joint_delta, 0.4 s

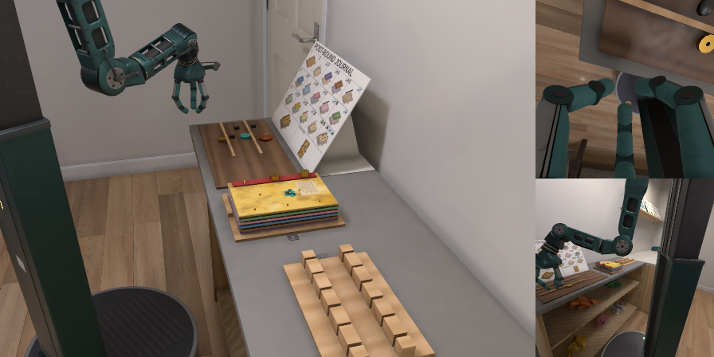R joints -7 3 104 24 -75 142, 438 85 90, 0 0 -100, -71 -71 0, 27, tips 0 -22 152, 19 11 152, -19 11 153. Torso joints 785. Base. Camera -394 -1081 630, 62 61 -49, 71 -71 0

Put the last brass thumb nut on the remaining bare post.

R498499501498501502501t500499500i500500500m500500500 B500500392
